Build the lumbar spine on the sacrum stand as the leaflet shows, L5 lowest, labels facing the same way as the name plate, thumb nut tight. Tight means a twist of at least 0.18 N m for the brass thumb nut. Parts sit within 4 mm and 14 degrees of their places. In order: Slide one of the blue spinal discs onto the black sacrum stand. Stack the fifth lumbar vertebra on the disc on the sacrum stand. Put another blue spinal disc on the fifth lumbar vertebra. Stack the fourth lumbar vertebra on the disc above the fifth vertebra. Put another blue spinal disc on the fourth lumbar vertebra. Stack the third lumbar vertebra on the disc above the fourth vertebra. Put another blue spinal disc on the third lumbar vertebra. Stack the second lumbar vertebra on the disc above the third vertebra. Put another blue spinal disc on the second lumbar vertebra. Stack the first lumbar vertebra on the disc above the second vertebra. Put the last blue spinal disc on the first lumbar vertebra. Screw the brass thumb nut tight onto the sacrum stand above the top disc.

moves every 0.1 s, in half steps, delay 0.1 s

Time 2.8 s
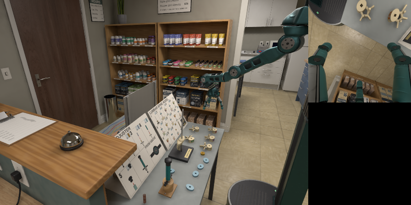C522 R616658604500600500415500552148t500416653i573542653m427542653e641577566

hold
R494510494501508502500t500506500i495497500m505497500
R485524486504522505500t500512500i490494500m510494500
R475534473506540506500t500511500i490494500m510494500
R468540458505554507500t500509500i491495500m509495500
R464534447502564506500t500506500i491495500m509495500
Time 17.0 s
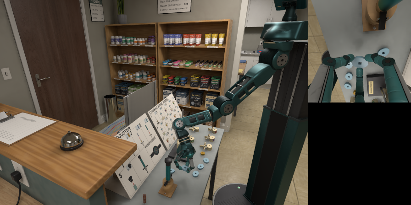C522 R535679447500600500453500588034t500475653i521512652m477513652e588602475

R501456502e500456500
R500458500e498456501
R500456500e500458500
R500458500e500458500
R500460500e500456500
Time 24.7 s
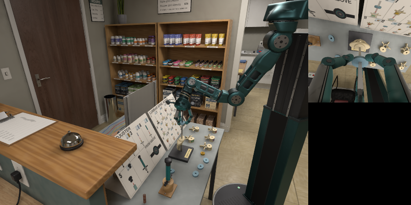C522 R537638500500600500575500566036t500474652i522513652m476514652e612598496

Rt500497500i503502500m497502500
Rt500497500m498501500
Ri503502500
Rt500498500
Rm499501500
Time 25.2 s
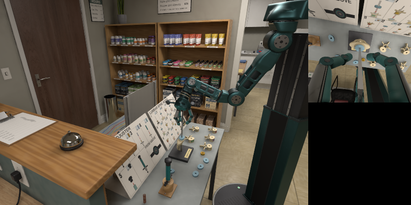C522 R537638500500600500575500566044t500470652i526515652m474515652e612598496

R500482500
R500454500
R500424500
R500404500
R500398500
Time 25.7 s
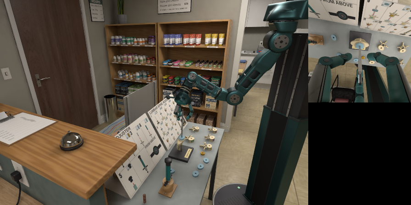C522 R537624501499600500575500566045t500469652i527515652m473516652e608596497

R500404500
R500434500
R500470500
hold
hold
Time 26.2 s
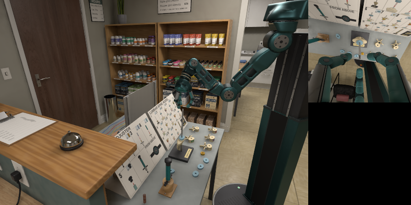C522 R537610501500600500575500566046t500469652i527515652m473516652e602592499

R502498499t500499500i501501500m499501500
R516488497498502501500t500496500i504502500m496502500
R537478495497504503500
R567486504498506505500
R588504513499510503500
R592530525499512498500
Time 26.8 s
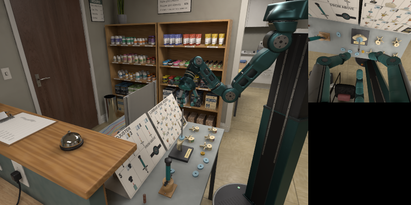C522 R547608501497600499577503564054t500465652i530517652m469518652e610597499

R584550534501512497500
R574566540501510496500
R566572542501510496500
R560574544501510496500
R560576544501510497500
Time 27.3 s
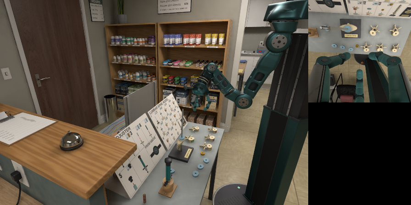C522 R567622510499600499583501556054t500465652i530518652m469518652e631605496

R558578543501510497500
R558580543502510499500
R554582544502508499500
R552582543502508499500
R550582544502510499500
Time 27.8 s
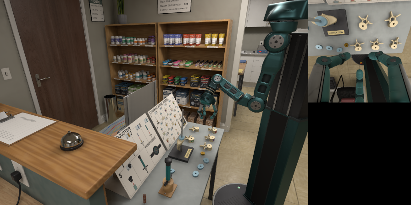C522 R582643521500600499587500548054t500465652i530518652m469518652e646607490

R551584541502510499500
R548584540500510500500
R546586539500510500500
R543588538502508499500
R540588535502508499500
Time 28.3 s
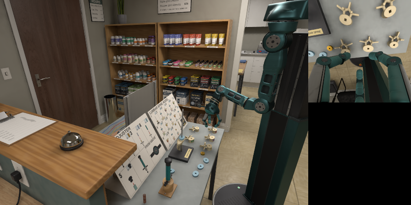C522 R594665532500600499592500540054t500465652i530518652m469518652e650608487

R528578526503506501500
R516566515503504501500
R508546506
R503528501
R500512500
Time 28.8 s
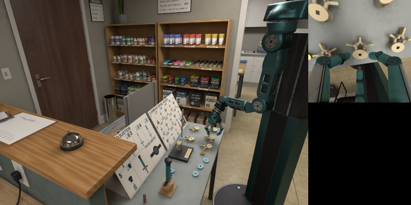C522 R600682537500600500593500537054t500465652i530518652m469518652e649608488

hold
hold
R500512500
R498526501
R498536501
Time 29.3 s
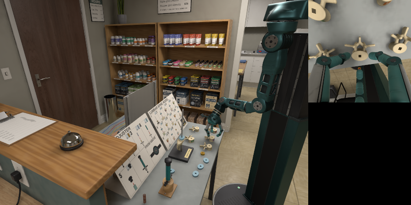C522 R600685536500600500593500537054t500465652i530518652m469518652e648608489

R500534500
R502530499
R500524500
R500518500
R500510500
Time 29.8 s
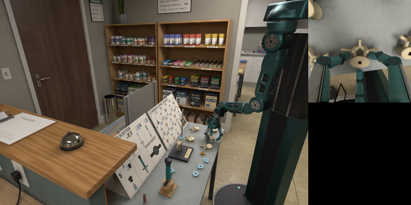C522 R600693537500600500593500537054t500465652i530518652m469518652e647607492

R500504500
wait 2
Rt500502500i498499500m502499500
Rt500504500i496498500m504498500
Rt500504500
Rt500504500i496498500m504498500
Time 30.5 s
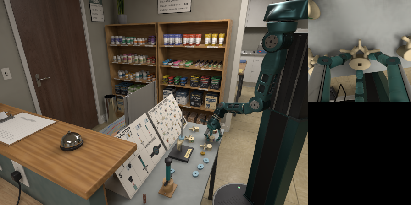C522 R600694537500600500593500537047t500468652i528516652m472516652e646607492

Rt500504500i496498500m504498500
Rt500504500i496498500
Rt500504500i496498500m504498500
Rt500499500i501500500
Rm501500500
Rt500506498i493496497m505497498
Rt500512496i486492495m511493495
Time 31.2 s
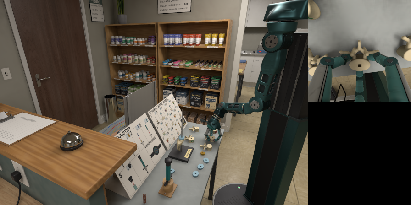C522 R600694537500600500593500537040t500471652i525515652m476514652e646607492

Rt500515495i482490493m516491493
Rt500513495m516491493
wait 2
R500492500
R500482500
R500458500
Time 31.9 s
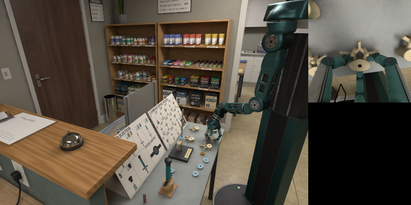C522 R600693537500600500593500537037t500474652i524514652m477513652e647607491

R497436499
R483414495
R470402487499498498500
R459398485499496498500
R453400483500496500500
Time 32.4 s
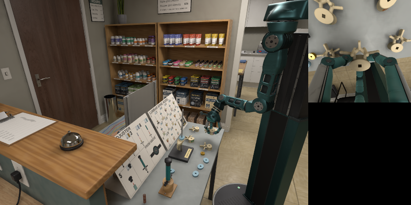C522 R596673535500600500593500538037t500474652i524514652m477513652e649608488

R449404482498496501500
R446404479498496501500i483492493
R443408478498496501500i483492493
R440408475500496500500i483492493
R439412473500496500500i483492493
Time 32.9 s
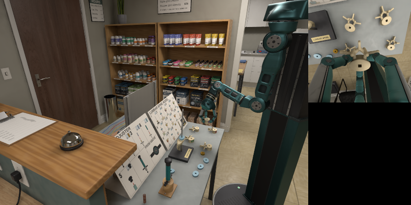C522 R583650530500600500591500541037t500474652i524514652m477513652e645607492

R437410472500496500500i483492493
R437414472498496501500i483492493
R436416470498496501500i483492493
R433416467498496501500i483492493
R432418463500494500500i483492493
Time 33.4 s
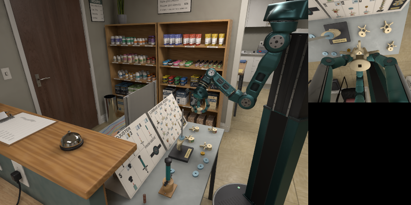C522 R565626522500600500590500544037t500474652i524514652m477513652e626603501

R428424460500494500500i483492493
R426430454498494501500i483493493
R425442446498494501500i482493493
R425456440498492501500i482493493
R437482442500492500500i482493493
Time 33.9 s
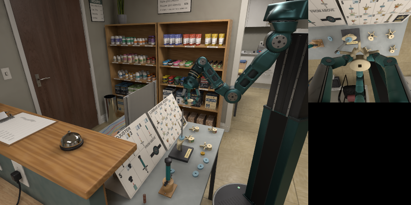C522 R546608510500600500587500549037t500474652i524514652m477513652e606594502

R452502449501492502500i482493493
R472514463501494502500i482493493m516492493
R486516479i482493493m516492493
Ri482493492m516492493
R500504500i482493492m516492493
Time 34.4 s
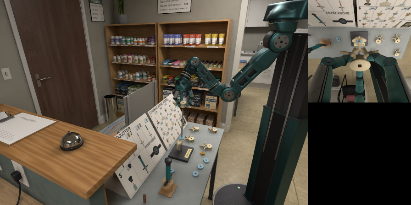C522 R537609501500600500584500554037t500474652i524514652m477513652e602592498

Ri482493492m516492493
R500500500i482493493m516492493
Ri482494493m516492493
R499502498i482494492m516492493
R500504500i482494492m516492493
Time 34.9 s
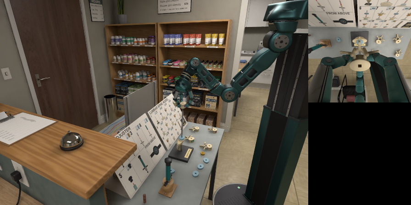C522 R537609500500600500585500553037t500474652i524514652m477513652e602593498

R502506499i482494492m516492493
R502508499i482494493m516492493
R500508500i482494493m516492493
R500508500i482494493m516492493
R500508500i482494492m516492493
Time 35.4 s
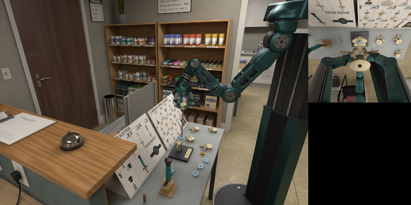C522 R537611500500600500584500553037t500474652i523514652m477513652e603593498

R500510500i482494493m516492493
R500510500i482494493m516492493
R500510500i482494493m516492493
R500506500i482494493m516492493
Ri482494493m516492493
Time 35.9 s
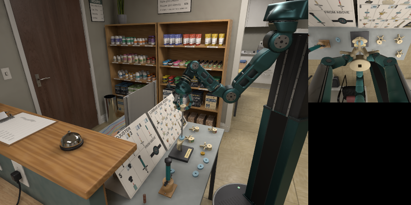C522 R537614500500600500585500553037t500474652i524514652m477513652e605594497

Ri482494493m516492493
Ri482495493m516492493
R500502500i482495493m516492493
R500508500i482495493m517492493
R500516500i482495493m517492493
R502520499i481495493m517492493
R502524499i481495493m517492493
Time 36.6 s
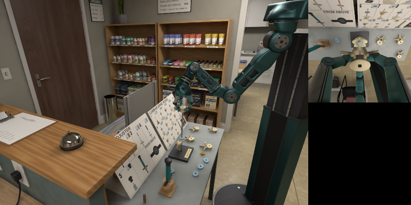C522 R537616500500600500584500553037t500474652i524514652m477513652e605595497

R500536500i481495493m517492493
R500550500i481495493m517492493
R500556500i481495493m517492493
R500556500i481495493m517492493
R500552500i481495492m517491492
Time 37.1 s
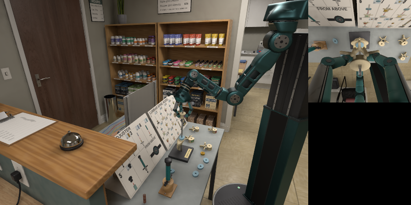C522 R537627501500600500584500553037t500474652i524514652m477513652e610597496

R502546499i481495492m517491492
R502538499i481495492m517491492
R500530500t499511496i481495493m517491493
R500518500i481495493m517492493
Ri481495493m517492493
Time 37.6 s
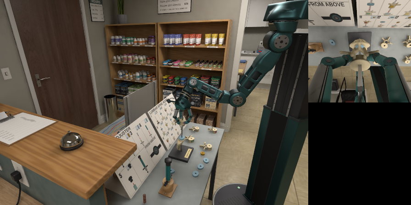C522 R537638501500600500585500553037t500474652i524514652m477513652e614599495

Ri481495492m517492492
Ri481495492m517491492
Rt500509497i486496495m513493495
Rt500503499i495499499m505498499
Rt500499500i501500500m499500500
Rt500499500
Rt500498500i501501500m499501500
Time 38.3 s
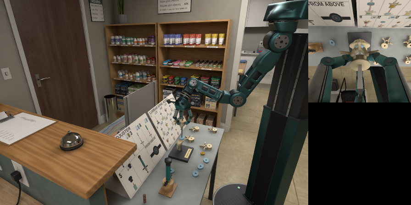C522 R537638501500600500585500553040t500472652i525515653m476514652e614599495

Rt500498500i502501500m498501500
Rt500497500i503501500m497502500
hold
hold
Rt500499500m499501500
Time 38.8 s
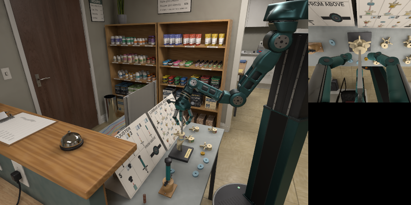C522 R537638501500600500585500553047t500468652i528516653m473516652e614599495

R500496500t500499500
R500472500
R500442500
R499414498
R499400498
R500400500
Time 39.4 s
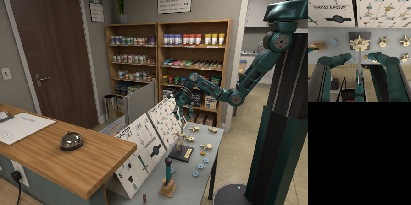C522 R537625500499600500585500553048t500468652i528516653m472516652e609597496

R500414500
R500448500
hold
hold
R500500500
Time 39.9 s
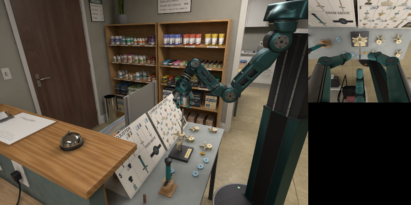C522 R537610500500600500584500553048t500467652i528516653m472516652e603593498

R502498499
R512486492503502501500
R527478480503504501500
R547492460502506499500
R560518442499508498500
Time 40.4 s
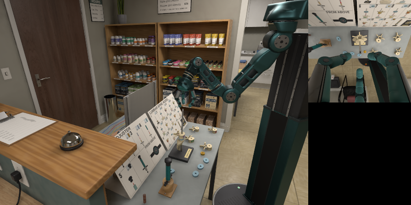C522 R542608496499600501586500551048t500467652i528516653m472516652e606595495

R557548439499508498500
R543568442497506499500
R532582448
R524588455500502500500
R521592458
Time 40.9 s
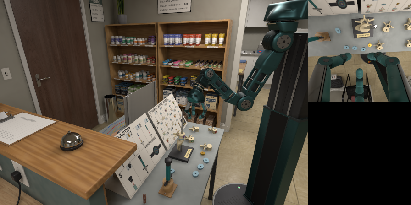C522 R553625482500600501588500547048t500467652i528516653m472516652e624604488

R520594461500504500500
R519594464500504500500
R516596467501504502500
R515598471501504502500
R514598474498504501500
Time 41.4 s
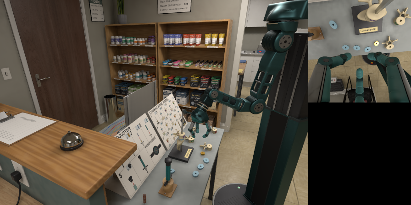C522 R558650473501600502590499544048t500467652i528516653m472516652e637607486

R511598477498504501500
R512598479498504501500
R510600481498506501500
R509598484
R507586489499504503500
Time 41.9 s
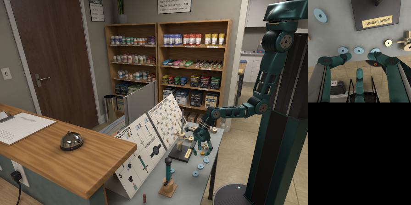C522 R561676467501600500591499541048t500467652i528516653m472516652e640607485

R504568494
R501546497
R500528500
R500512500
hold
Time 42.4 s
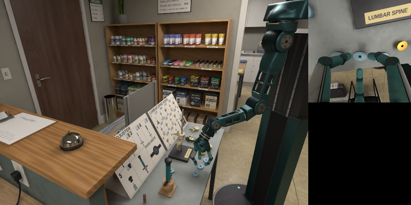C522 R561687467500600500592500540048t500467652i528516653m472516652e638607485

hold
R501514502
R501528502
R498534501
R497528499
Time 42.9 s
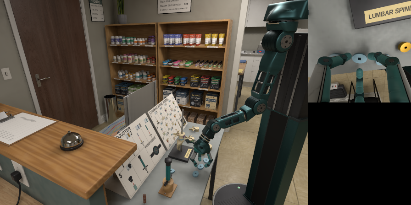C522 R561692467500600500592500540048t500467652i528516653m472516652e636607484

R500522500
R501518502
R500510500
Rt500502500i498499500m502499500
Rt500505500i496498500m504498500
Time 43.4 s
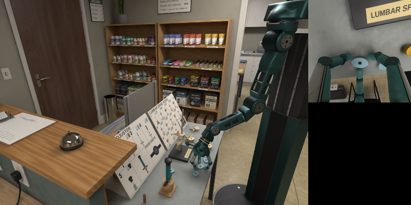C522 R561695467500600500592500540048t500468652i528516652m472516652e634606484

hold
Rt500505500
Rt500505500i497498500m504498500
Rt500505500i497498500
Rt500505500i497498500m503498500
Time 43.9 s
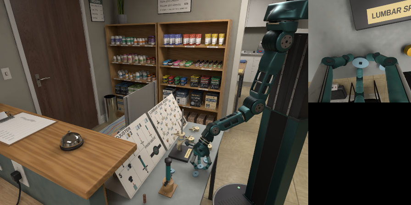C522 R560695467500600500592501540038t500474652i524514652m476514652e634606484

Rt500505500i497498500m504498500
Rt500502499i498499499m502499499
Rt500505497i494496497m507496497
Rt500508496i490494495m511494495
Rt500509497
Rt500508497
Ri491495497
